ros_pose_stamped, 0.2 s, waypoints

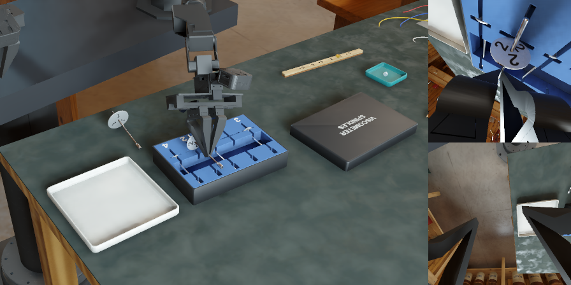R 406 -251 234, -2 -5 -100, 3 100 -5, 66. L 628 43 62, 50 -36 -79, 18 93 -31, 2. Camera 1256 -595 744, -56 58 -60, 70 71 3
right_pose: {position: {x: 0.4056, y: -0.2506, z: 0.2343}, orientation: {x: -0.017, y: -0.999, z: 0.026, w: 0.011}}
right_gripper: {position: 0.0660}
left_pose: {position: {x: 0.6284, y: 0.0432, z: 0.0622}, orientation: {x: 0.046, y: 0.945, z: -0.176, w: 0.271}}
left_gripper: {position: 0.0021}

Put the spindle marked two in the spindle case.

right_pose: {position: {x: 0.4057, y: -0.2506, z: 0.2343}, orientation: {x: -0.017, y: -0.999, z: 0.026, w: 0.011}}
left_pose: {position: {x: 0.6287, y: 0.0426, z: 0.0607}, orientation: {x: 0.046, y: 0.944, z: -0.177, w: 0.273}}
left_gripper: {position: 0.0000}
